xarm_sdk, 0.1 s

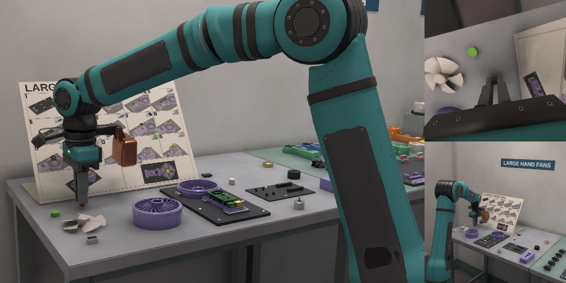R 529 550 25, 0 0 -100, 92 40 0, 11. Camera -556 429 373, 97 -15 -20, -15 -99 2
arm.set_servo_cartesian([528.9, 549.7, 24.9, 180.0, -0.1, 113.7])
arm.set_gripper_position(82)

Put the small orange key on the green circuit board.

arm.set_servo_cartesian([523.1, 516.8, 57.8, 180.1, -0.1, 119.8])
arm.set_gripper_position(60)
